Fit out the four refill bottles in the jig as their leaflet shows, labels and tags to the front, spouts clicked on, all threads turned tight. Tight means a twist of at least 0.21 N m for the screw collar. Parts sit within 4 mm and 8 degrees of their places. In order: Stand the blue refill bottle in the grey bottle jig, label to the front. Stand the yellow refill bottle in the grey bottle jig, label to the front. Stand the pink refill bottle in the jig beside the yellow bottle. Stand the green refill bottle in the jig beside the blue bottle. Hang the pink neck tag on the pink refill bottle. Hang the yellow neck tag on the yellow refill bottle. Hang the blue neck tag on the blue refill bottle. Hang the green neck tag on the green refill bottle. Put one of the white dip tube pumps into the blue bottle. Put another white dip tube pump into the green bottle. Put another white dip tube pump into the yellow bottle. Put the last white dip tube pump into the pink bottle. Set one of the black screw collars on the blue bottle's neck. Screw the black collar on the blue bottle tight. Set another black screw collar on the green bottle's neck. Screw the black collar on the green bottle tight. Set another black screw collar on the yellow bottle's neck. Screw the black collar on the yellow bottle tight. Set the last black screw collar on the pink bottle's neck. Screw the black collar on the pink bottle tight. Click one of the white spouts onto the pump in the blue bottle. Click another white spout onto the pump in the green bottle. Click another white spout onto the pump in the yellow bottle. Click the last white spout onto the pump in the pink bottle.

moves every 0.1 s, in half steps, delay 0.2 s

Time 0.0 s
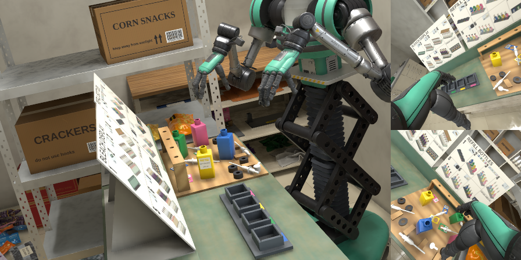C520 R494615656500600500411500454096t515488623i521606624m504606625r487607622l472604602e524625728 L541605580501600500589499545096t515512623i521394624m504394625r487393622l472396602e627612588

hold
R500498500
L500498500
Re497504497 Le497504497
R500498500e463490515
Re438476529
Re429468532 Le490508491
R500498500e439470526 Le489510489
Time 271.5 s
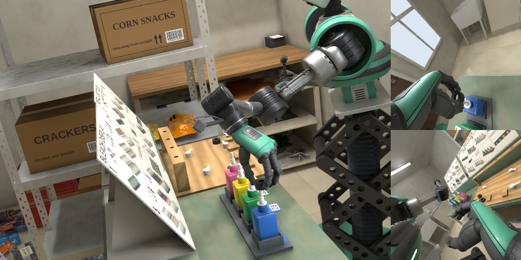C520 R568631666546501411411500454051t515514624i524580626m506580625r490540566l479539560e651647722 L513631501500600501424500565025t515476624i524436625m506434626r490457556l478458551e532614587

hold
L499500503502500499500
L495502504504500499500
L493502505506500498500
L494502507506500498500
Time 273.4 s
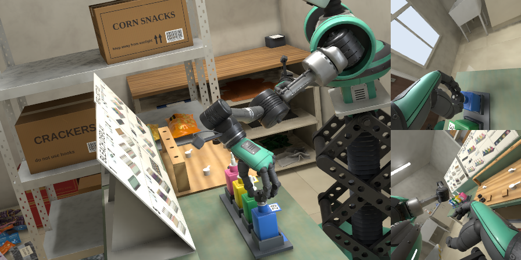C520 R568631666546501411411500454051t515514624i524580626m506580625r490540566l479539560e651647722 L511640502502600505424498565025t514476624i523437625m506434625r490457556l478458551e533616587

hold
hold
hold
L501502502491500506500
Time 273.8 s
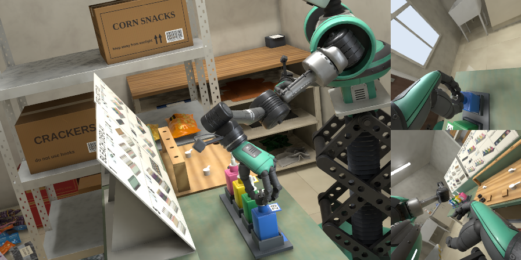C520 R568631666546501411411500454051t515514624i524580626m506580625r490540566l479539560e651647722 L512641502502600505424498565025t514476624i523437625m506434625r490457556l478458551e533617587

L501504504487500510500
L501508504488500509500
L501508502
L499510498
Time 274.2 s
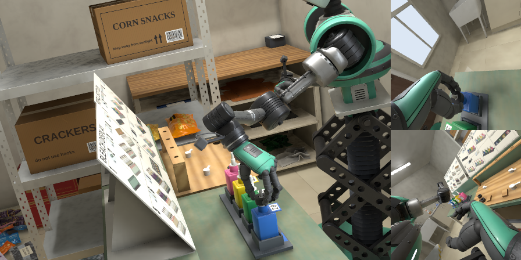C520 R568631666546501411411500454051t515514624i524580626m506580625r490540566l479539560e651647722 L512642502499600500424499565025t514476624i523437625m506434625r490457556l478458551e534619590

L499510498
hold
Lt503483495m500509497
hold
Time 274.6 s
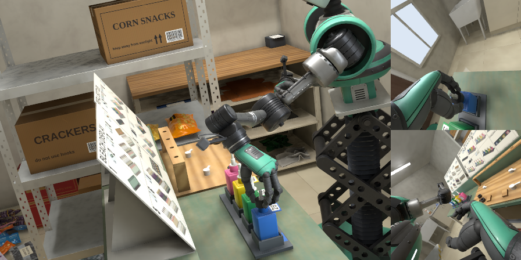C520 R568631666546501411411500454051t515514624i524580626m506580625r490540566l479539560e651647722 L512644502497600498424499565025t514476624i523437625m506434625r490457556l478458551e534620591

L502500499
hold
hold
hold
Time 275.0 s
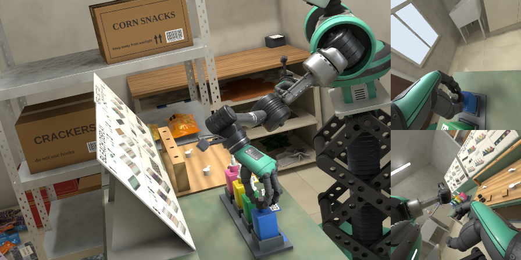C520 R568631666546501411411500454051t515514624i524580626m506580625r490540566l479539560e651647722 L512644502497600498424499565025t515476624i523437625m506434625r490457556l478458551e535621591

L501498502500520500500t502480495i499508497m500510496
L501500502500546500500t502479494i499509497m500511496
L502500499498576501500t502478494
L504498499498594501500m499511496
